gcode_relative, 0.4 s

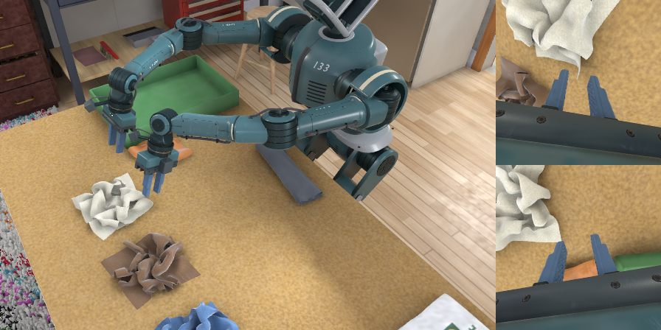R 671 -176 92, 30 5 -95, 17 -99 0, 36. L 642 21 63, 35 11 -93, -88 -28 -37, 29. Base. Camera 871 916 999, -37 -62 -69, -86 51 1

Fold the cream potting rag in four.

T2 G91 G1 X5.2 Y1.5 Z-11.6
